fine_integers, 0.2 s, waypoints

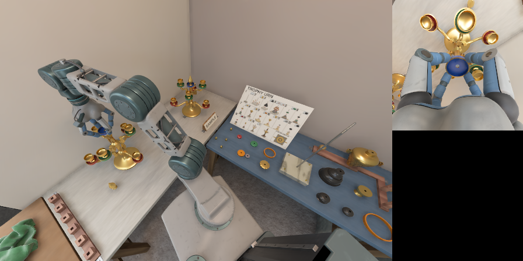R 576 259 1066, 0 0 -100, 89 46 0, 51, tips 0 -35 157, 35 0 157, 0 35 157, -35 0 157. Base. Head -33 51. Camera 4 122 1549, 53 -34 -77, -54 -84 0
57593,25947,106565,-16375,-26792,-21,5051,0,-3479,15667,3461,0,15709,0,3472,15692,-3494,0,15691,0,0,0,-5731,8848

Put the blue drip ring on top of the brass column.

57546,25876,104852,-16379,-26794,-36,3603,0,-2363,15324,1643,0,15053,0,1658,15037,-1673,0,15032,1,0,4,-5716,8848
